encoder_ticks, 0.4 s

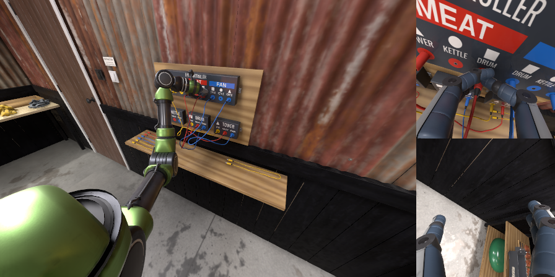R joints 6 -40 132 18 -63 27, 381 -244 739, 85 -24 -47, 23 -63 74, 126, tips 0 -75 146, 12 74 147, -12 74 147. L joints 28 64 87 65 -94 95, 760 413 1287, 85 -1 -52, 12 -97 22, 0, tips 0 1 138, 12 4 141, -12 -15 148. Torso joints 491. Base. Head 27 34. Camera 106 42 1515, 73 38 -56, 46 -89 0
2118,1589,3550,2250,1331,2359,126,0,-75,146,12,74,147,-12,74,147,2372,2778,3043,2786,982,3129,0,0,1,138,12,4,141,-12,-15,148,491,0,0,2048,2360,2439

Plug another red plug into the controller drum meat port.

2118,1589,3550,2250,1331,2359,126,0,-75,146,12,74,147,-12,74,147,2379,2777,3053,2794,978,3131,0,0,-20,125,12,18,132,-12,18,130,491,0,0,2048,2360,2439
